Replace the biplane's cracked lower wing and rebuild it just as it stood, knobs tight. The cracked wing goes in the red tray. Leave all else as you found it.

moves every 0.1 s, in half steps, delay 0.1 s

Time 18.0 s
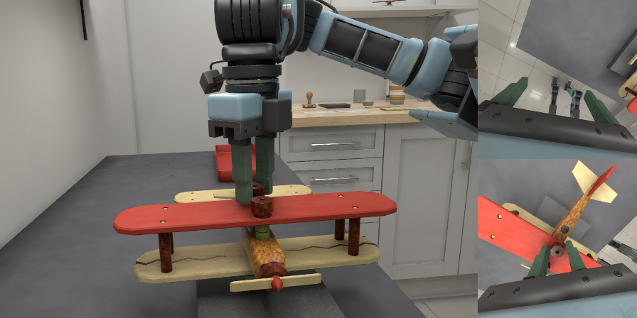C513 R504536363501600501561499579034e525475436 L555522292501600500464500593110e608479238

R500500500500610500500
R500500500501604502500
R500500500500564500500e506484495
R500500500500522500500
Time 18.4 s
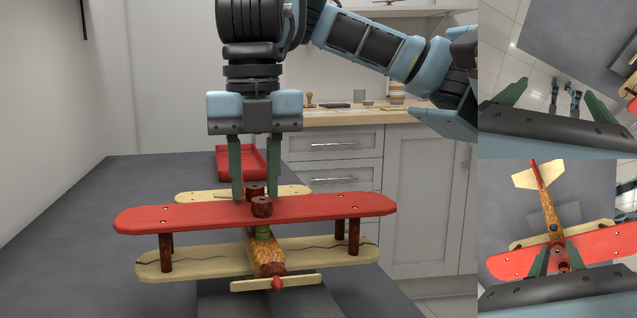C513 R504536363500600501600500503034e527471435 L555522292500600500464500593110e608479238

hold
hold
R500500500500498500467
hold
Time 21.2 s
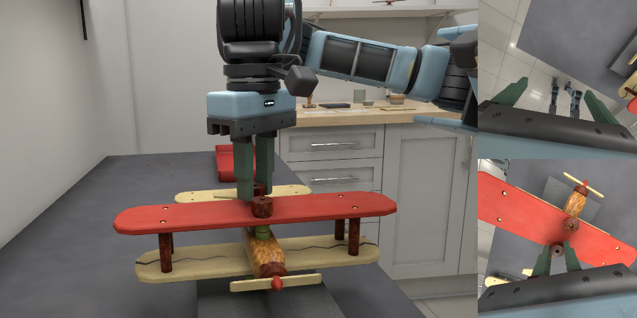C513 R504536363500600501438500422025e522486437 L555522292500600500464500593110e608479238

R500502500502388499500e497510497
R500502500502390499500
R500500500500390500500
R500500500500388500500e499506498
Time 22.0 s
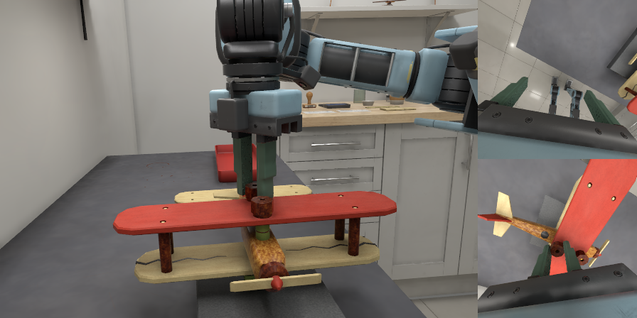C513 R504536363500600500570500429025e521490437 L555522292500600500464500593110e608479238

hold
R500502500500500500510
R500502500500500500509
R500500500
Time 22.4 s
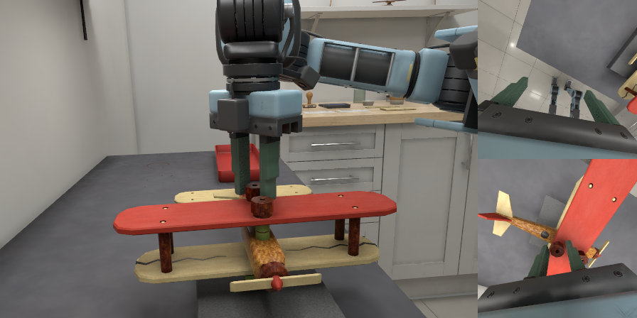C513 R504536363500600500570500429033e521490437 L555522292500600500464500593110e608479238

hold
R500498500500526500500
R500500500500570500500
R500500500500600500500e502490499
R500500500500610500500
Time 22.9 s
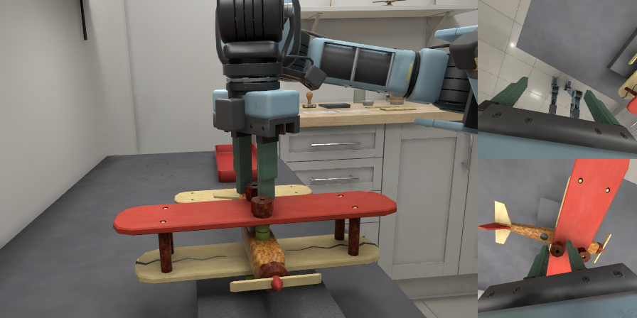C513 R504536363500600501551500414033e521490437 L555522292500600500464500593110e608479238

R500500500500610500500e503486500
R500500500500610500500
R500500500500610500500
R500502500500612500500
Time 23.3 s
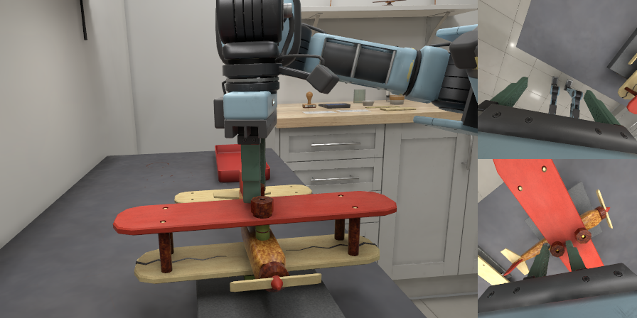C513 R504536363500600501470501405033e522487437 L555522292500600500464500593110e608479238

R500500500500612500500e503484497
R500498500500612500500
R500498500501612502500
R500500500501610502500
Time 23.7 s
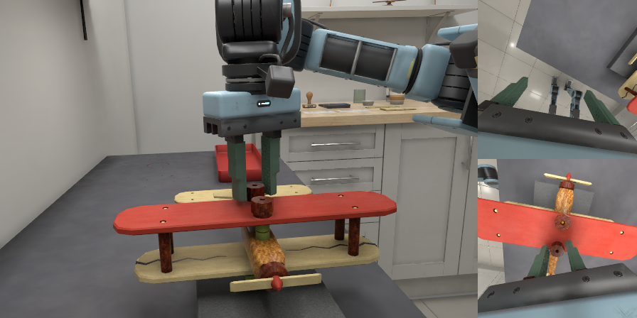C513 R504536363500600500408501460033e522484437 L555522292500600500464500593110e608479238

R500500500500610500500e504486502
R500500500500612500500
R500500500500610503500
R500500500501610502500e506482500
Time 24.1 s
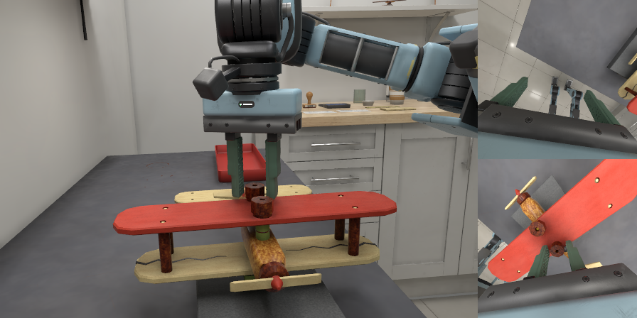C513 R504536363501600501409500542033e523482437 L555522292500600500464500593110e608479238

R500500500500612500500
R500500500500610500500
R500500500500610500500
R500500500498612501500e506482498
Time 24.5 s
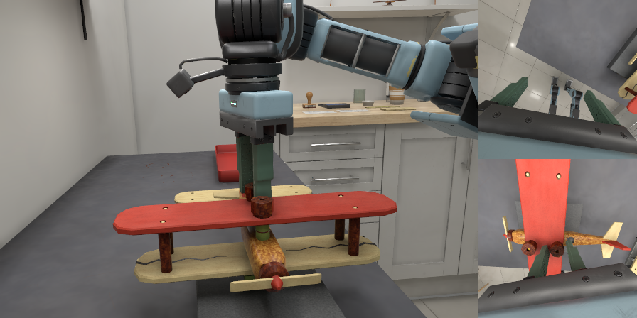C513 R504536363500600501471499596033e524479437 L555522292500600500464500593110e608479238

R500500500501612502500
R500500500500610500500
R500500500500610500500
R498500501500610500500e507480496
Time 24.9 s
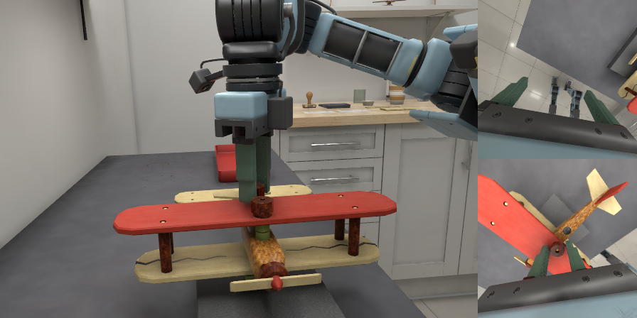C513 R504536363500600500553500585033e525475436 L555522292500600500464500593110e608479238

R500498500500610500500
R500498500500612500500
R500500500501586502500
R500502500501540502500
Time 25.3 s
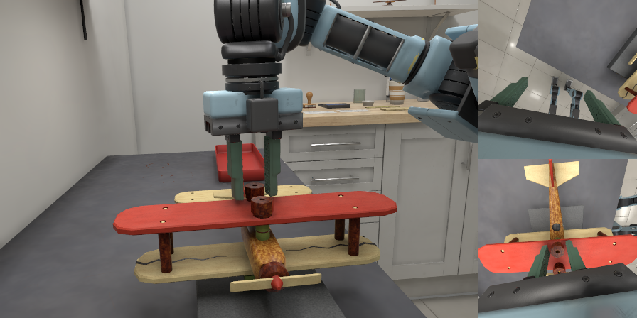C513 R504536363500600500599500517033e527471436 L555522292500600500464500593110e608479238

R500500500500510500500
hold
hold
R500500500500500500467
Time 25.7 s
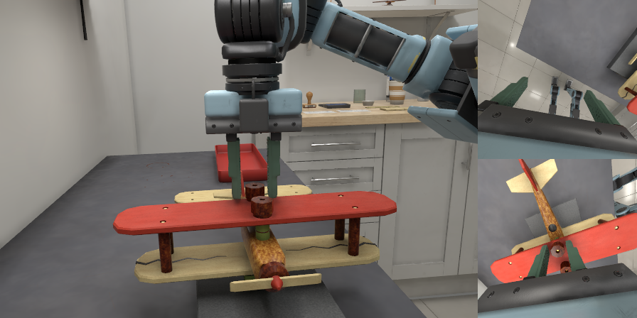C513 R504536363500600501600500499033e527471435 L555522292500600500464500593110e608479238

hold
hold
hold
R500500500500474500500
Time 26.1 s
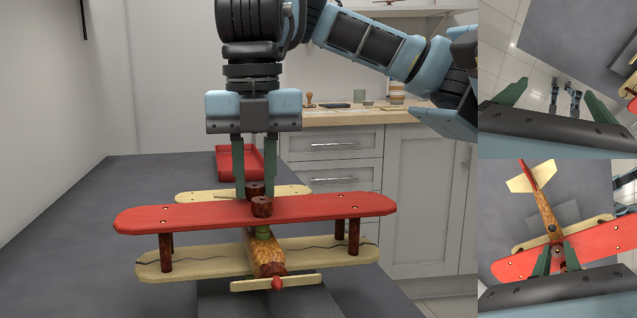C513 R504536363500600501600500499025e527471435 L555522292500600500464500593110e608479238

R500500500500430500500e497508503
R500500500500400500500
R500500500500390500500
R500500500500388500500
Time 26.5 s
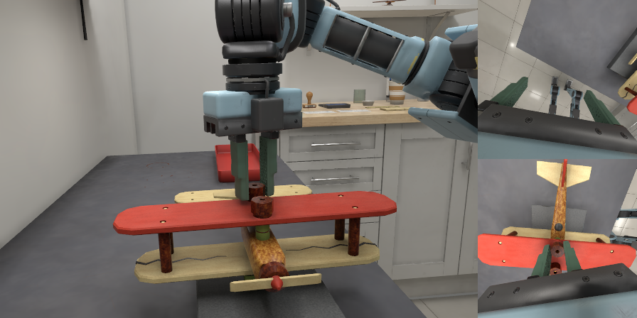C513 R504536363500600501586500552025e526473436 L555522292500600500464500593110e608479238

R500500500499388498500e494514502
R500500500499388498500
R500500500500388500500
R500500500500390500500
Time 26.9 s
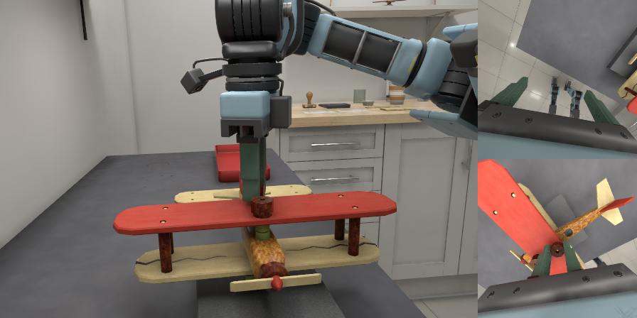C513 R504536363500600500517500599025e525476437 L555522292500600500464500593110e608479238

R500500500502390499500e497512503
R501500502502390499500
R501500502500388500500
R501500502500388500500
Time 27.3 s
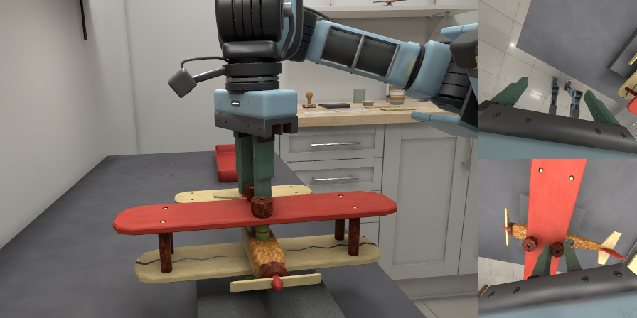C513 R504536363500600500438500579025e524480437 L555522292500600500464500593110e608479238

R501500502500388500500e497510500
R501500502502390499500
R501500502502388499500
R501500502500388500500e497510500
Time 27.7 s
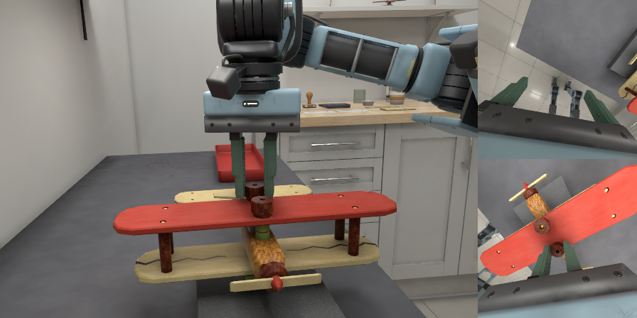C513 R504536363500600501401500516025e523483437 L555522292500600500464500593110e608479238

R501500502500388500500
R498500501502390499500
R498500501502390499500e497512500
R498500501499390498500
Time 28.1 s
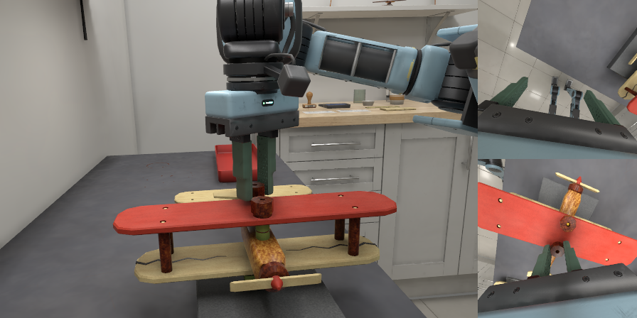C513 R504536363500600501430500429025e522486437 L555522292500600500464500593110e608479238

R498500501500390497500e498508501
R500500500500388500500
R500500500500388500500
R500500500500390500500e499506498
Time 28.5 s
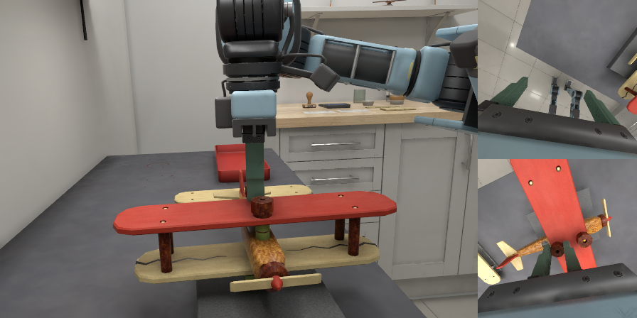C513 R504536363500600500507500400025e522488437 L555522292500600500464500593110e608479238

R500500500500390500500
R500500500500414500500
R500500500500458500500
hold
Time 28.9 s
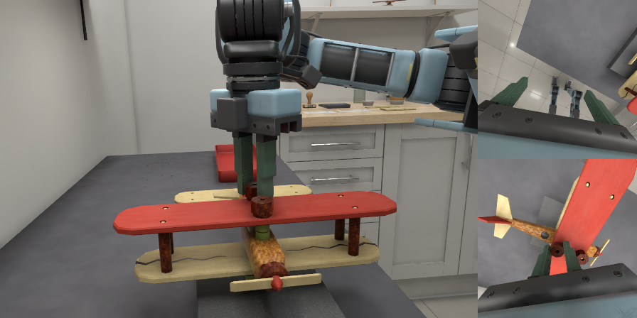C513 R504536363500600500569500428025e521490437 L555522292500600500464500593110e608479238

hold
R500500500500500500510
R500500500500500500508
hold
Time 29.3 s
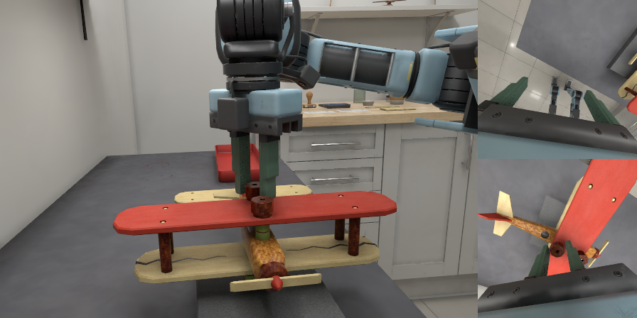C513 R504536363500600501570500429034e521490437 L555522292500600500464500593110e608479238

hold
R500500500500508500500
R499500498500548500500
R499500498500590500500e502490499
R500500500500608500500
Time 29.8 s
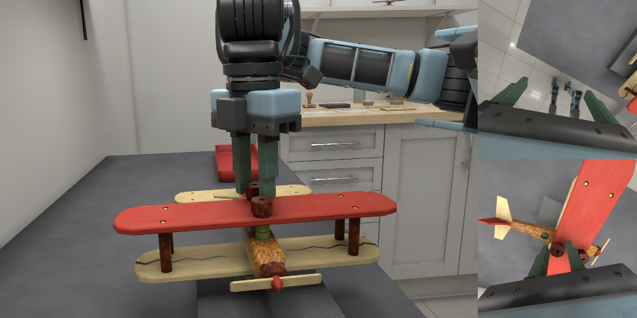C513 R504536363500600501559500419033e521490437 L555522292500600500464500593110e608479238

R501500502500610500500
R501502502500610500500e503486500
R500500500500612500500
R500498500500610500500
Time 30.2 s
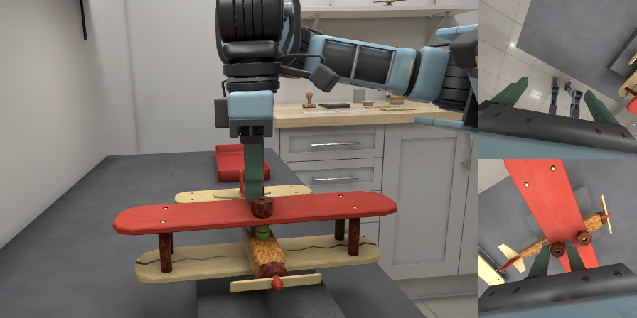C513 R504536363500600501480501402033e522487437 L555522292500600500464500593110e608479238

R500500500500610500500
R500500500501612502500e503486497
R500500500501612502500
R500500500500610500500
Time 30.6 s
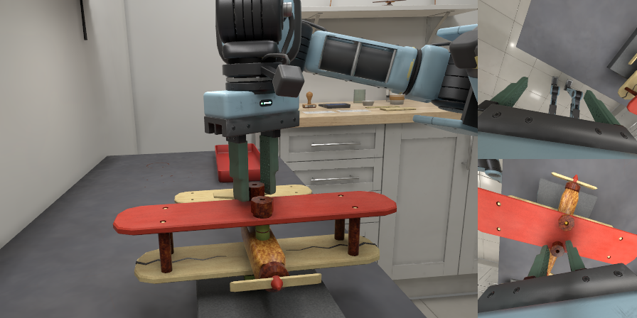C513 R504536363500600501413501450033e522485437 L555522292500600500464500593110e608479238

R500500500500610500500e504486502
R500500500500612500500
R500500500498612501500
R500500500501610502500e504484499
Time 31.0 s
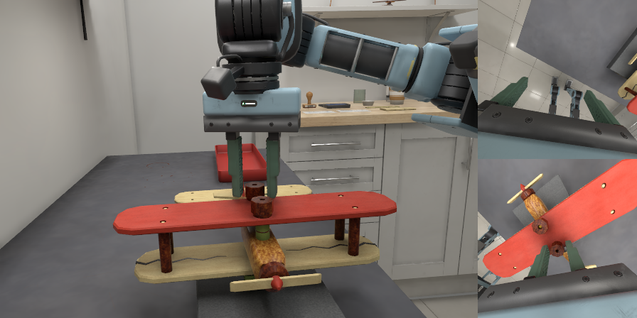C513 R504536363501600501405500532033e523482437 L555522292500600500464500593110e608479238

R500500500501610502500
R499500498500610500500
R500500500500610500500e506484500
R500500500500612500500
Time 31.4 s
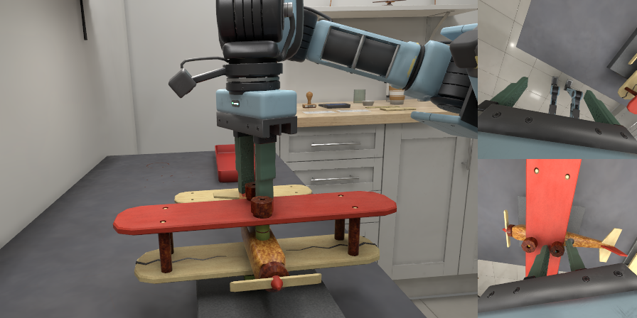C513 R504536363500600501451499587033e524480437 L555522292500600500464500593110e608479238

R502500499500612500500
R500500500501610502500
R498500501501610502500e507478496
R500498500500612500500
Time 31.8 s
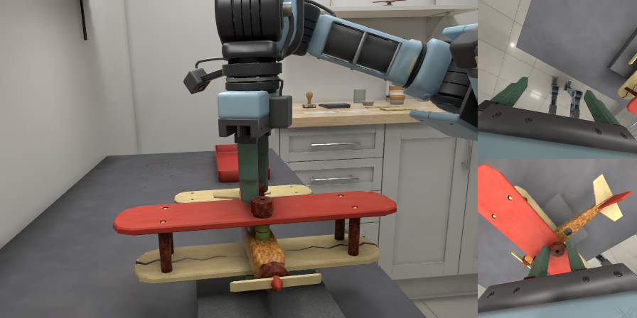C513 R504536363500600501543499590033e525476436 L555522292500600500464500593110e608479238

R500498500500612500500
R500500500500612500500
R500500500500604500500
R500500500500562500500e507484496
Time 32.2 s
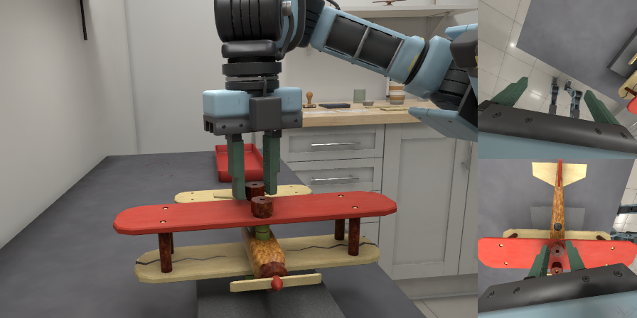C513 R504536363501600501596499527033e526472436 L555522292500600500464500593110e608479238

R500500500500522500500
hold
hold
R500502500500498500467
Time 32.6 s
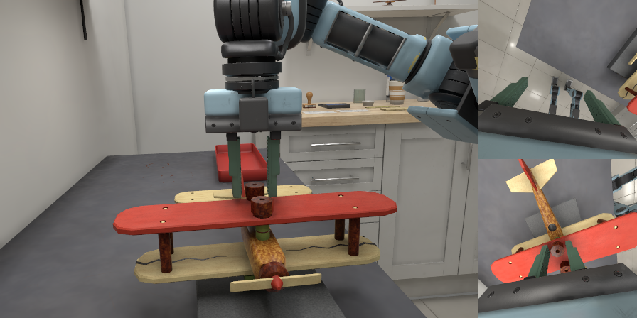C513 R504536363501600500600499499033e527470435 L555522292500600500464500593110e608479238

hold
R500500500
hold
R500500500500492500500
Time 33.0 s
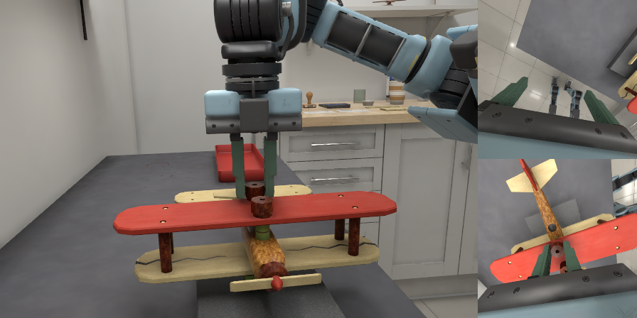C513 R504536363501600500600499500025e527470435 L555522292500600500464500593110e608479238

R500500500500454500500
R500500500500412500500
R500500500500392500500
R500500500500388500500
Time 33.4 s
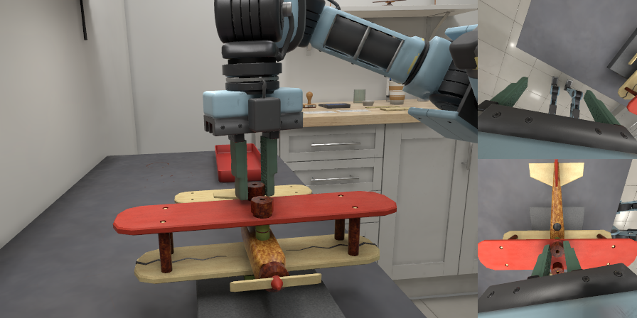C513 R504536363500600501590499543025e526472436 L555522292500600500464500593110e608479238

R500500500500386500500e495512504
R500500500500386500500
R500500500500388500500
R500500500499388498500
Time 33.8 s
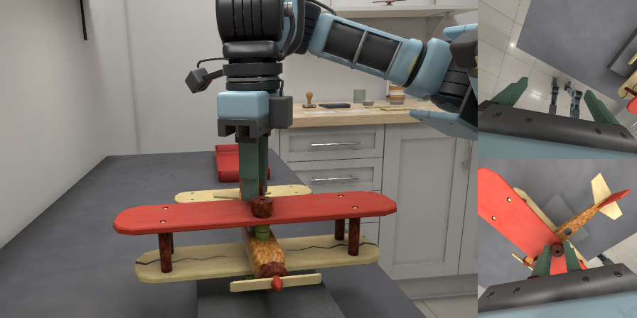C513 R504536363500600501526499597025e525476436 L555522292500600500464500593110e608479238

R500500500499388498500e496514501
R500500500500388500500
R500500500500388500500
R500500500500388500500
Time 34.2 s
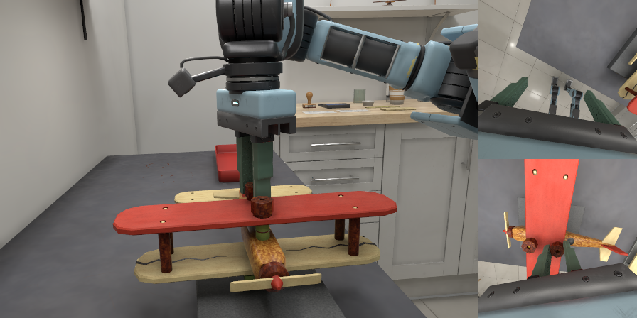C513 R504536363500600501444500583025e524480437 L555522292500600500464500593110e608479238

R500500500500386500500e497508500
R500500500502386499500
R500500500502388499500
R500500500499388498500
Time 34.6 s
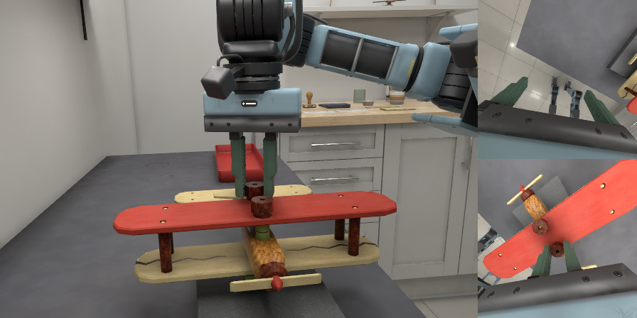C513 R504536363500600501401500512025e523482437 L555522292500600500464500593110e608479238

R500500500499388498500e498510504
R500500500500386500500
R500500500500388500500
R500500500502388499500
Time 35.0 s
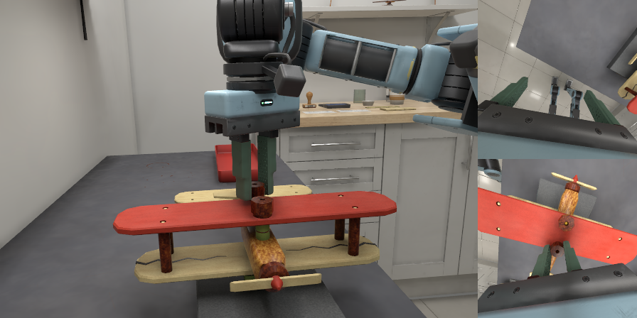C513 R504536363500600500426500433025e522485437 L555522292500600500464500593110e608479238

R500500500502386499500e499506498
R500500500502394499500
R500500500500436500500
hold
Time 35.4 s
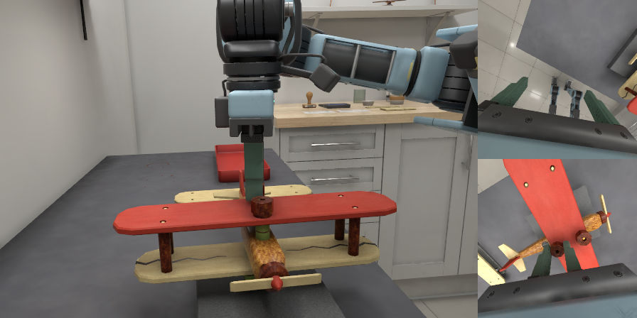C513 R504536363500600500495500400024e522488437 L555522292500600500464500593110e608479238

hold
hold
R500500500502500499510
R500500500502500499509
